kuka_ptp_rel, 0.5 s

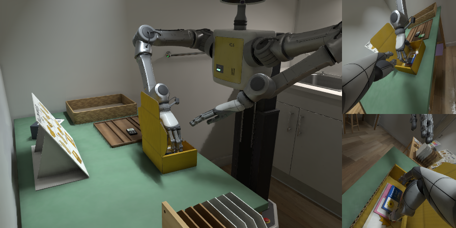R joints 97 20 -126 92 -2 2 99, 521 147 869, 1 0 -100, 7 100 0, 96, tips 10 -4 133, 25 111 135, 7 105 136, -11 106 131. L joints 45 110 -83 144 42 -12 32, 423 346 977, 8 -6 -99, -70 70 -10, 40, tips 30 -104 101, 29 -155 105, 5 -166 110, -19 -156 105. Torso joints 754. Base. Camera 1070 1127 1396, -46 -83 -33, -88 48 0

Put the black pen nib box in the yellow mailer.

R: PTP_REL {A1 2.61, A2 12.15, A3 -1.91, A4 14.84, A5 -3.48, A6 -3.42, A7 -1.78}
R: GRIP(94.5)
R: SET_index({index_x 0.0, index_y -4.5, index_z 0.4})
L: PTP_REL {A1 0.06, A2 -0.07, A3 0.04, A4 -0.03, A5 0.21, A6 -0.08, A7 -0.13}
L: GRIP(39.6)
